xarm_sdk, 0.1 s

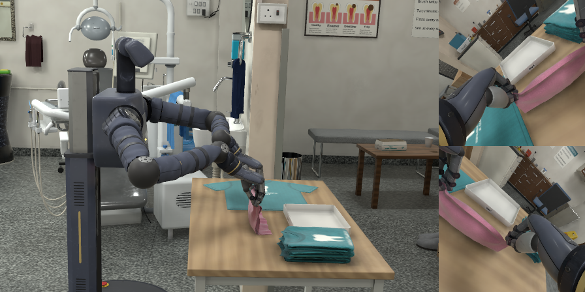R 532 -275 117, 15 2 -99, 98 13 15, 0, tips 15 45 124, 22 52 126, 6 46 124, -13 47 122, -27 49 109. L 544 -73 109, 15 -2 -99, -98 12 -15, 0, tips 16 -41 125, 22 -54 127, 6 -49 126, -12 -47 121, -28 -49 109. Base. Camera 377 -2135 705, 1 98 -21, 100 -1 3
right.set_servo_cartesian([532.0, -275.3, 116.9, 171.2, 0.1, 97.4])
right.set_gripper_position(0)
right.move_thumb(15.3, 45.2, 123.9)
right.move_index(22.3, 51.6, 126.0)
right.move_middle(6.5, 45.6, 124.3)
right.move_ring(-12.8, 46.6, 121.9)
right.move_little(-27.2, 49.3, 109.1)
left.set_servo_cartesian([544.1, -73.2, 108.5, -171.3, -0.3, -97.0])
left.set_gripper_position(0)
left.move_thumb(16.5, -40.7, 124.7)
left.move_index(21.7, -54.0, 126.5)
left.move_middle(5.8, -49.2, 126.4)
left.move_ring(-12.1, -47.2, 121.3)
left.move_little(-27.8, -49.1, 109.5)
base.move(0.0, 0.0, 0.0)

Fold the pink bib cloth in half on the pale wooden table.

right.set_servo_cartesian([518.9, -275.6, 104.9, 169.4, 0.2, 97.3])
right.move_thumb(19.9, 78.8, 104.1)
right.move_index(18.8, 30.4, 115.7)
right.move_middle(4.7, 37.5, 119.7)
right.move_ring(-12.7, 47.4, 121.9)
right.move_little(-27.6, 49.5, 109.0)
left.set_servo_cartesian([531.7, -73.1, 97.5, -169.7, 0.0, -96.9])
left.move_thumb(20.1, -77.6, 104.3)
left.move_index(19.0, -30.3, 115.3)
left.move_middle(5.5, -37.7, 119.4)
left.move_ring(-12.1, -47.2, 121.4)
left.move_little(-27.8, -49.4, 109.5)
